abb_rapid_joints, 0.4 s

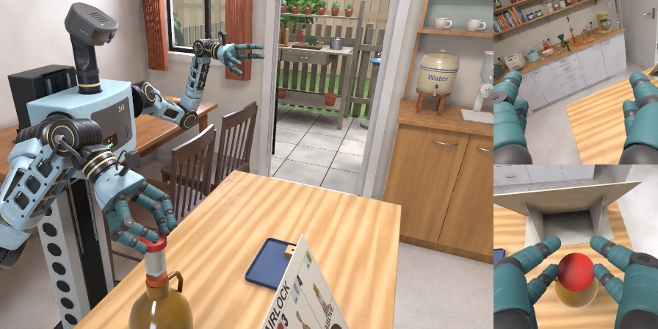R joints 22 59 20 117 51 -96 111, 502 -470 1126, 75 -18 -64, -24 -97 0, 30, tips 19 -23 131, 19 23 131, -19 27 132, -19 -27 132. L joints 19 52 44 125 -95 76 -109, 447 376 1278, 92 -37 -7, -38 -87 -32, 112, tips 19 66 131, 19 -66 131, -19 -66 131, -19 66 131. Torso joints 657. Base. Camera 780 -949 1517, -22 87 -43, 97 26 3
T_ROB_R: MoveAbsJ [22.4,59.5,20.4,117.1,51.2,-96.2,111.5], vmax, fine, tool0;
T_ROB_R: g_MoveTo 30.3;
T_ROB_R: Set_thumb [18.6,-23.3,130.9];
T_ROB_R: Set_index [18.6,23.1,131.1];
T_ROB_R: Set_middle [-18.6,27.3,131.6];
T_ROB_R: Set_ring [-18.6,-27.2,131.6];
T_ROB_L: MoveAbsJ [19.0,51.9,44.3,125.3,-95.2,76.0,-109.4], vmax, fine, tool0;
T_ROB_L: g_MoveTo 111.7;
T_ROB_L: Set_thumb [18.6,66.1,131.0];
T_ROB_L: Set_index [18.6,-66.1,131.0];
T_ROB_L: Set_middle [-18.6,-66.1,131.0];
T_ROB_L: Set_ring [-18.6,66.2,131.0];
Set_torso [656.8];
Set_base [0.0,0.0,0.0];

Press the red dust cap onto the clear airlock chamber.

T_ROB_R: MoveAbsJ [20.0,58.0,21.7,118.0,50.0,-95.5,111.0], vmax, fine, tool0;
T_ROB_R: g_MoveTo 30.7;
T_ROB_R: Set_thumb [18.6,-23.2,130.6];
T_ROB_R: Set_index [18.6,23.5,131.2];
T_ROB_R: Set_middle [-18.6,-13.6,112.6];
T_ROB_R: Set_ring [-18.6,13.2,112.6];
T_ROB_L: MoveAbsJ [19.0,52.0,44.2,125.3,-95.2,75.9,-109.3], vmax, fine, tool0;
